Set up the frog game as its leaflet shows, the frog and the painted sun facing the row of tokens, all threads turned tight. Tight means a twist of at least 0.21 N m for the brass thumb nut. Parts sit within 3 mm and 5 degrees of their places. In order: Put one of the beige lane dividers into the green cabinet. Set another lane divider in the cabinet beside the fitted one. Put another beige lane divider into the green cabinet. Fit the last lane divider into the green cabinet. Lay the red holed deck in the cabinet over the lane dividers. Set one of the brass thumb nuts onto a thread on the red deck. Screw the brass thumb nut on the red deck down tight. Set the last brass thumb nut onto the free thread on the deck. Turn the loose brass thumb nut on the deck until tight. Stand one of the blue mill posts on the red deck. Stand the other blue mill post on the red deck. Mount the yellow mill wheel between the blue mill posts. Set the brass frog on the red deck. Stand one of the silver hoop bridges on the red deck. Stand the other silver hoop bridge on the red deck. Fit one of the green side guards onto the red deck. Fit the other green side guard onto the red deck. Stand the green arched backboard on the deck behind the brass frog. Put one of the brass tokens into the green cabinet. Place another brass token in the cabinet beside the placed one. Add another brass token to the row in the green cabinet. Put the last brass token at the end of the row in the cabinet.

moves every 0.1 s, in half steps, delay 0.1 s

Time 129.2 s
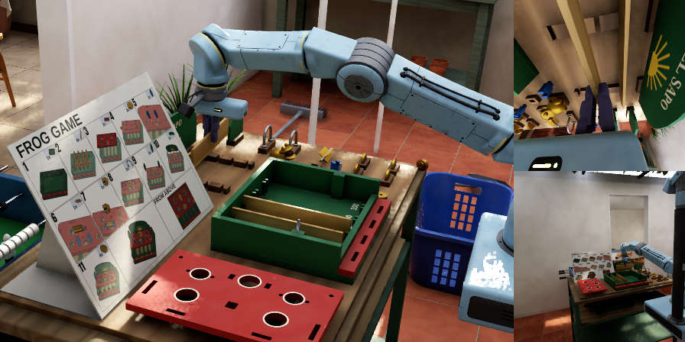C524 R488656631499600501404499530005e563601597

R549474447500458498500
R557484438500450498500
R566486430500444498500
R571486425500440498500
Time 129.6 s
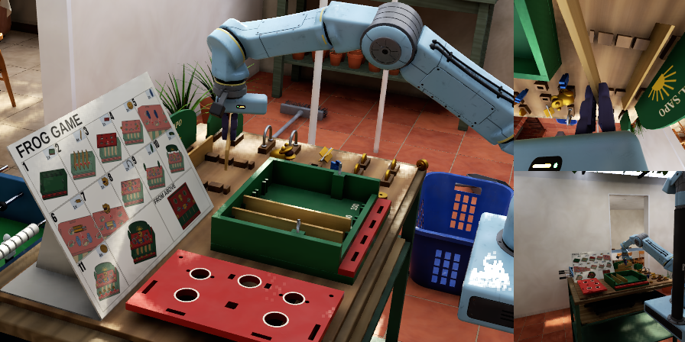C524 R497651622499600501400499503005e572582587

R574488423500436498500
R574486421500436500500
R574486423500438498500
R574486423500438498500
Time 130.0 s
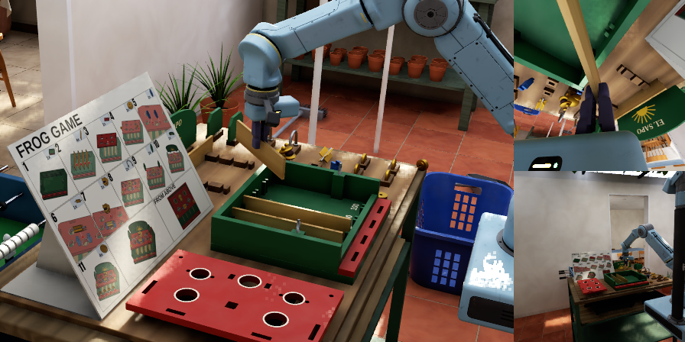C524 R515648603498600501412499452005e586565579

R574490423500436498500
R574494419500436498500
R562512431500444498500
R545540451498460500500
